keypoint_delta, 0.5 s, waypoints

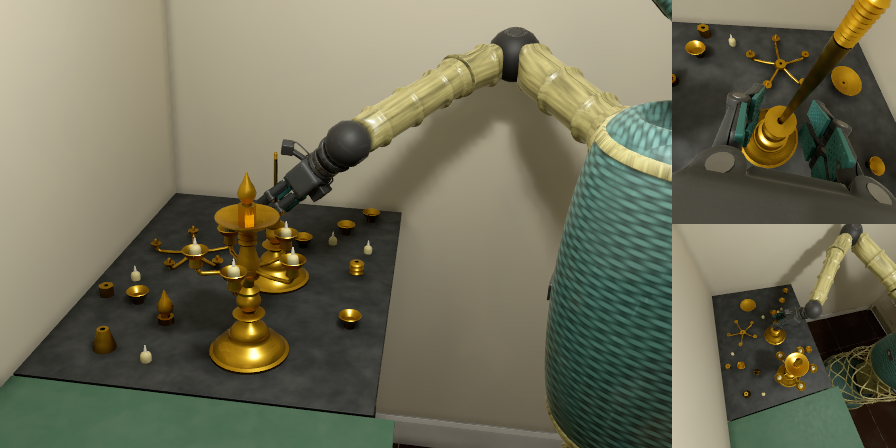R -103 595 1394, -61 70 36, 51 0 86, 55. Camera 772, 1 42 91, 100 -3 0

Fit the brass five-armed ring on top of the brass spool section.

R492443509501500494490500490
